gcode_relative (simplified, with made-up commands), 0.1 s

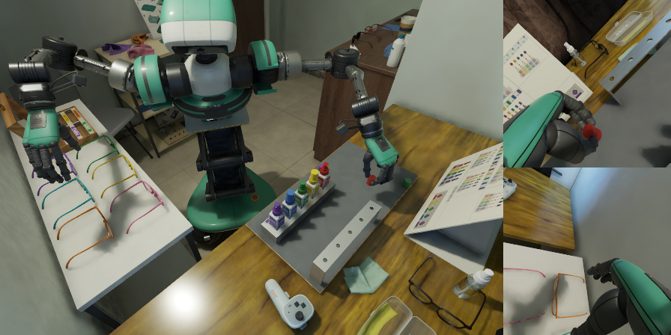R 443 -398 277, 0 0 -100, 100 0 0, 96, tips 15 -12 123, 21 106 124, 4 106 125, -13 107 122, -28 104 102. L 560 433 107, 0 0 -100, -95 -32 0, 15, tips 15 -32 124, 24 -62 126, 6 -62 125, -10 -40 63, -21 -39 57. Base. Camera 1017 -14 706, -70 11 -70, 21 98 -5

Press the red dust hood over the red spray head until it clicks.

T2 G91 G1 X-9.7 Y-22.0 Z17.1 A0.0 B0.1 C-6.2 S0.5
T2 M100 (thumb) 0.1 -1.7 -0.5
T2 M100 (index) 0.0 1.0 0.0
T2 M100 (middle) 0.0 1.2 -0.1
T2 M100 (ring) 0.0 0.2 -0.9
T2 M100 (little) -0.2 -0.1 -1.0
